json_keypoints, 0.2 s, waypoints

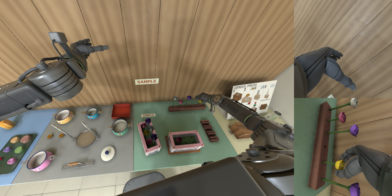R 528 -576 111, 33 -45 -83, 81 58 1, 30, tips 13 17 105, 20 60 106, 5 60 106, -8 34 54, -18 33 49. L 539 61 591, 67 -74 -4, -74 -67 1, 81, tips 13 10 103, 18 -89 104, 3 -90 105, -11 -90 102, -24 -88 86. Base. Camera 130 -21 725, 65 -16 -74, -25 -97 0
{"right": {"points": [487.7, -522.0, 211.0, 507.2, -590.4, 111.1, 548.2, -561.0, 111.7], "thumb": [12.6, 16.9, 104.8], "index": [20.1, 59.8, 105.5], "middle": [5.1, 60.0, 105.6], "ring": [-7.9, 34.2, 54.0], "little": [-17.6, 32.6, 49.1]}, "left": {"points": [458.2, 150.1, 595.6, 501.8, 27.6, 591.6, 576.2, 95.4, 591.1], "thumb": [12.7, 10.3, 103.3], "index": [17.7, -89.0, 104.3], "middle": [3.4, -89.5, 105.3], "ring": [-10.5, -90.1, 102.1], "little": [-23.6, -87.9, 85.7]}, "base": [0.0, 0.0, 0.000]}

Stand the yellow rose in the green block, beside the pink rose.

{"right": {"points": [487.2, -521.4, 249.2, 507.7, -589.0, 149.3, 546.6, -561.1, 149.9], "thumb": [12.7, 17.7, 104.5], "index": [20.0, 59.0, 105.4], "middle": [5.4, 59.8, 105.3], "ring": [-8.0, 34.3, 53.9], "little": [-17.6, 32.7, 49.9]}, "left": {"points": [458.1, 150.2, 595.5, 501.7, 27.6, 591.7, 576.0, 95.4, 591.2]}, "base": [0.1, 0.5, 0.000]}
